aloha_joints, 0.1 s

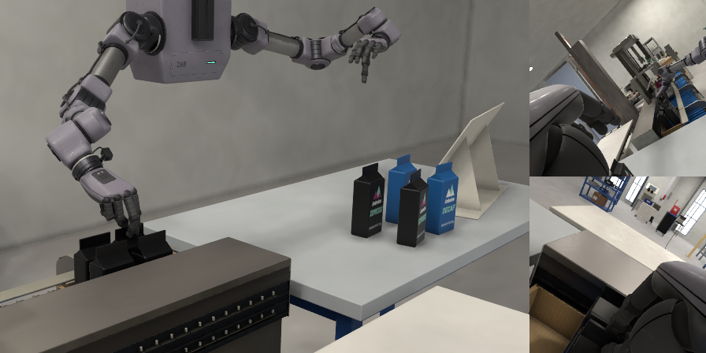R joints 33 48 54 73 -58 -35, 581 -633 890, 21 15 -97, 97 5 22, 1, tips 15 38 124, 21 55 126, 5 54 125, -12 43 55, -28 40 51. L joints 23 73 106 138 -72 -53, 452 331 1154, 15 -55 -82, -21 80 -57, 96, tips 15 12 123, 26 -106 124, 5 -106 125, -16 -106 122, -40 -102 103. Torso joints 427. Base. Camera 1717 -1472 1354, -65 72 -24, 73 68 3
[0.404, 1.271, 1.843, 2.407, -1.263, -0.927, 1.00, 0.015, 0.012, 0.123, 0.026, -0.106, 0.124, 0.005, -0.106, 0.125, -0.016, -0.106, 0.122, -0.040, -0.102, 0.103, 0.578, 0.846, 0.949, 1.266, -1.016, -0.613, 0.01, 0.015, 0.038, 0.124, 0.021, 0.055, 0.126, 0.005, 0.054, 0.125, -0.012, 0.043, 0.055, -0.028, 0.040, 0.051, 0.427, 0.000, 0.000, 0.000]

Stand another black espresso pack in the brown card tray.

[0.404, 1.271, 1.843, 2.407, -1.263, -0.927, 1.00, 0.016, 0.012, 0.123, 0.026, -0.105, 0.125, 0.005, -0.106, 0.125, -0.016, -0.107, 0.122, -0.040, -0.102, 0.103, 0.577, 0.845, 0.949, 1.265, -1.015, -0.613, 0.05, 0.015, 0.036, 0.124, 0.021, 0.058, 0.126, 0.005, 0.057, 0.125, -0.012, 0.042, 0.056, -0.027, 0.040, 0.051, 0.426, 0.000, 0.000, 0.000]
